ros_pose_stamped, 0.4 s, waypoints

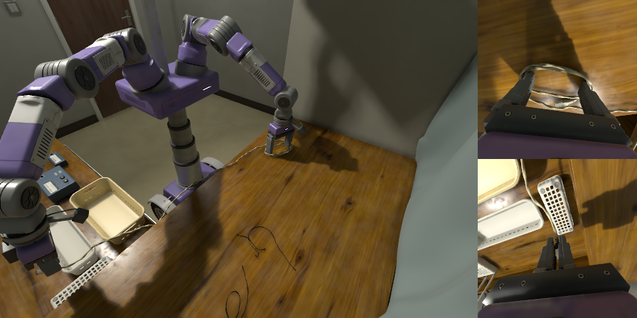R 390 -698 57, -3 -18 -98, 99 -17 0, 11. L 570 66 12, -1 0 -100, -36 -93 0, 87. Camera 867 -600 579, -45 59 -66, 80 61 0
right_pose: {position: {x: 0.3897, y: -0.6979, z: 0.0568}, orientation: {x: 0.761, y: 0.642, z: -0.072, w: 0.058}}
right_gripper: {position: 0.0112}
left_pose: {position: {x: 0.5695, y: 0.0657, z: 0.0124}, orientation: {x: 0.983, y: -0.183, z: -0.003, w: 0.000}}
left_gripper: {position: 0.0868}

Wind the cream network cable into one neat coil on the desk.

right_pose: {position: {x: 0.3898, y: -0.6977, z: 0.0575}, orientation: {x: 0.761, y: 0.642, z: -0.072, w: 0.058}}
right_gripper: {position: 0.0000}
left_pose: {position: {x: 0.5698, y: 0.0661, z: 0.0122}, orientation: {x: 0.984, y: -0.180, z: -0.002, w: 0.000}}
left_gripper: {position: 0.0882}
